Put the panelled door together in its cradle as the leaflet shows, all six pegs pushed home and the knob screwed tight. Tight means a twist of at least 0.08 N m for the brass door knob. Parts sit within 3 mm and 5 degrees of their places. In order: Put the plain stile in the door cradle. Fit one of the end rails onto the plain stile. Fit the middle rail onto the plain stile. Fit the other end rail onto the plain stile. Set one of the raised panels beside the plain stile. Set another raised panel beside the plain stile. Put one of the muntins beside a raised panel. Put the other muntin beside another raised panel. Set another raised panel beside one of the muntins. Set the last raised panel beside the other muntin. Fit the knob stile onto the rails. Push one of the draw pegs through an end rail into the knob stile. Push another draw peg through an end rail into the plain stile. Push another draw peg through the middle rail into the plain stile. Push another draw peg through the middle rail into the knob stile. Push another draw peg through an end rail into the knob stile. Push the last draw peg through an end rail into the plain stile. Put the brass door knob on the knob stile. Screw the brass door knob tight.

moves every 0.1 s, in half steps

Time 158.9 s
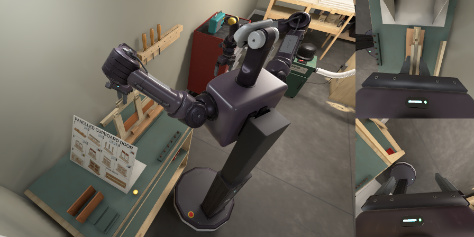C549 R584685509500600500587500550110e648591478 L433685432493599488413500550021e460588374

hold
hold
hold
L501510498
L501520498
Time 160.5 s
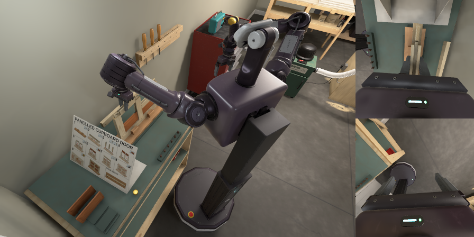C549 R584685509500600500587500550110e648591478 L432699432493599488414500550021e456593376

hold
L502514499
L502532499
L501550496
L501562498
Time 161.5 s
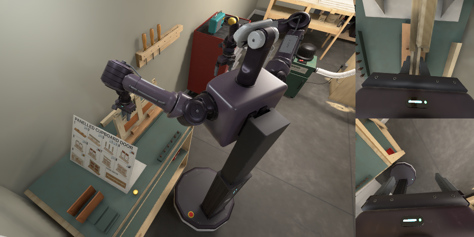C549 R584685509500600500587500550110e648591478 L432722432493599488414500550021e452604383

L501518496
L501510498
hold
L501506498
L501506498
hold
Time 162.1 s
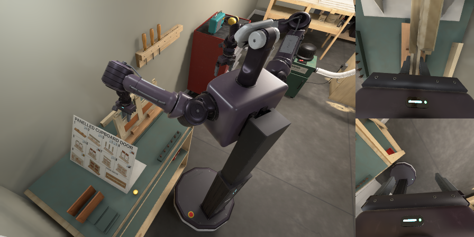C549 R584685509500600500587500550110e648591478 L432723432493599489414499550021e452605384

hold
L501506496500500500515
hold
hold
hold
hold
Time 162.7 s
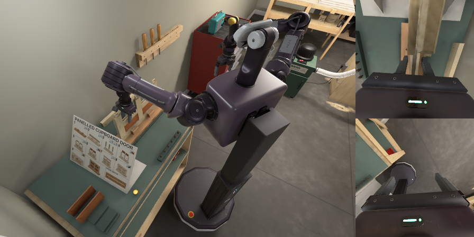C549 R584685509500600500587500550110e648591478 L432725432493599488414500550036e452605385

hold
hold
L502498499
hold
hold
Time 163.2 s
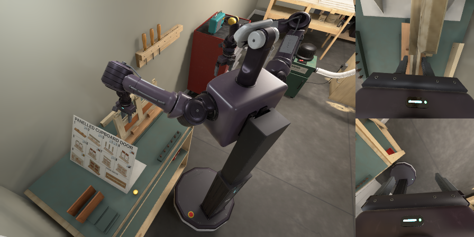C549 R584685509500600500587500550110e648591478 L432724432493599488414499550036e452605384

hold
hold
L502498501
hold
hold
hold
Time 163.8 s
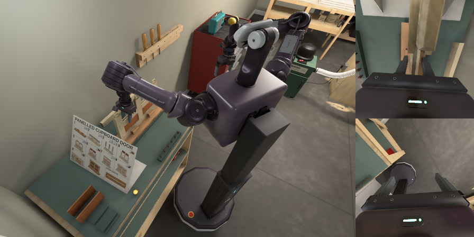C549 R584685509500600500587500550110e648591478 L432724432493599488414499550036e452605385

L501484496
L501464496
L502446499
L503436497
L502424499501500498500
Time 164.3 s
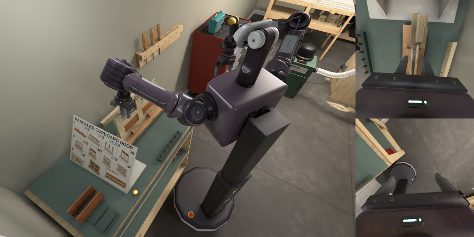C549 R584685509500600500587500550110e648591478 L432712432493599489414499550036e453600380

L502414499
L502404494
L501402488501500498500
L497408472502500499500
L492418452
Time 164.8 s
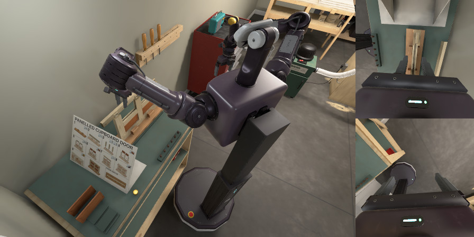C549 R584685509500600500587500550110e648591478 L431686428494599491414499550036e458590370

L485436430
L480456412501500498497e516488430
L478474403502500499500e529480431
L477484399e530486433
L480490397501500498500e526500432
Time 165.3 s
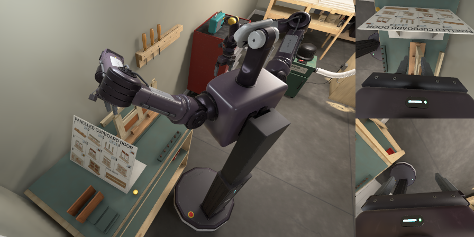C549 R584685509500600500587500550110e648591478 L425677403495600493414499551033e465586348

L480494397e528498441
L478498397500500500500e534494449
L478500397502500501500e535496453
L480504397
L480508397500498500500
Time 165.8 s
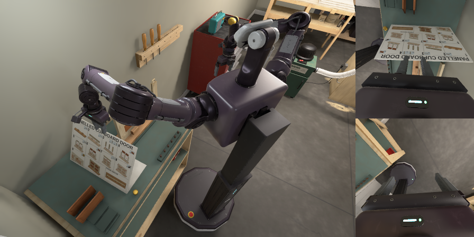C549 R584685509500600500587500550110e648591479 L419678375496600495414499550033e475586332

L479514399501498498500
L478522401
L479532406502500501500
L481540408502500501500
L482550412
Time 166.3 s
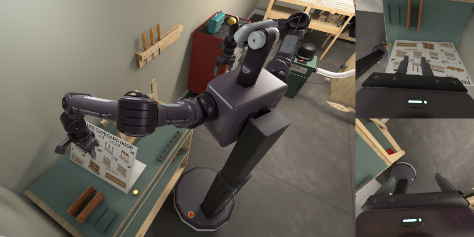C549 R584685509500600500587500550110e648591479 L412687349498600496413500550033e479588325

L484560419500500500500
L486568428502500499500
L486574434
L488580437502500501500
L489582439
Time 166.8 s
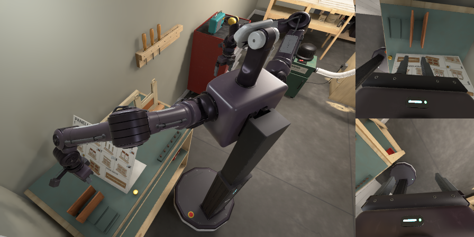C549 R584685509500600500587500550110e648591479 L408708329499600498413500550033e474596322

L490582444502500501500
L491582446
L491576448502500501500
L491566454
L496544470500500500500
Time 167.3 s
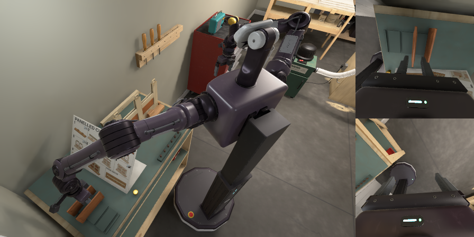C549 R583685509500600500587500550110e648591479 L405729316500600500413500550033e466609322

L500522484
L502506492
hold
hold
L502498501
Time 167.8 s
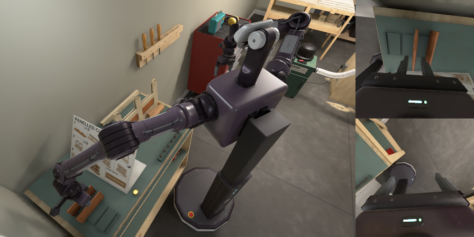C549 R584685509500600500587500550110e648591479 L404731314500600500413500550033e464612322

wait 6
L504498499
hold
hold
hold
L504516499
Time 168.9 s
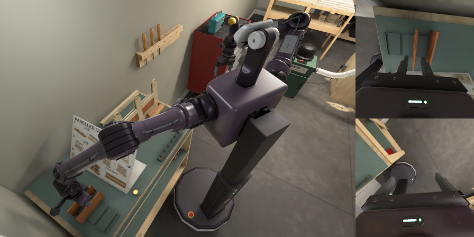C549 R584685509500600500587500550110e648591479 L404731314500600500413500550033e465612322

L502534499
L502544501
L502546499
L502542499
L502536499
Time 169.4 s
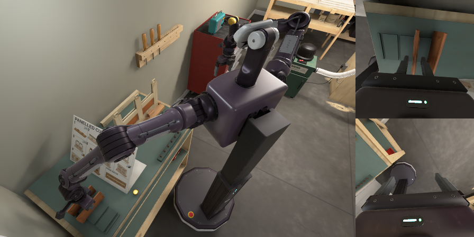C549 R583685509500600500587500550110e648591479 L405744314500600500413500550033e461619324

L504532499
L502526499
L502518501
L502510499
hold
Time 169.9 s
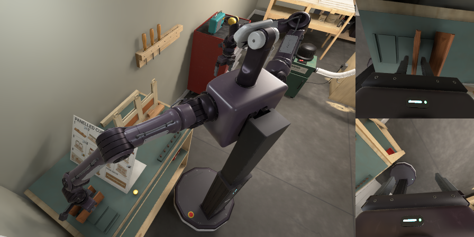C549 R584685509500600500587500550110e648591479 L404749314500600500413500550033e459624326

hold
L504498499500500500467
hold
L502498499
hold
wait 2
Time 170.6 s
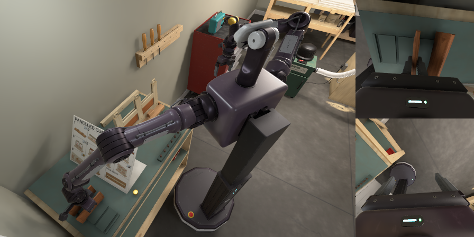C549 R584685509500600500587500550110e648591479 L405749314500600500413500550014e459624326

hold
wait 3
L502486501
L504470501
L505452503
L506436510
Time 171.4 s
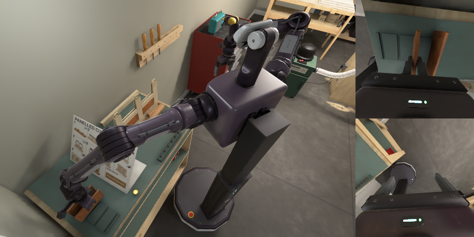C549 R583685509500600500587500550110e648591479 L405742315500600500413500550014e460620324

L508422523
L511412536
L514406543
L515402545
L515402545
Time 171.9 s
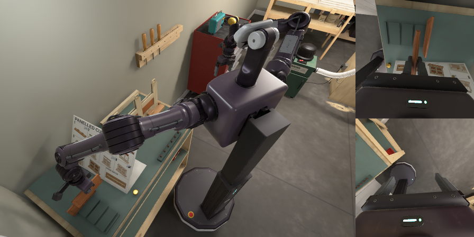C549 R584685509500600500587500550110e648591479 L407717326500600500413500550014e469604321

L515402545
L514402547
L514402547
L516404550
L517406554
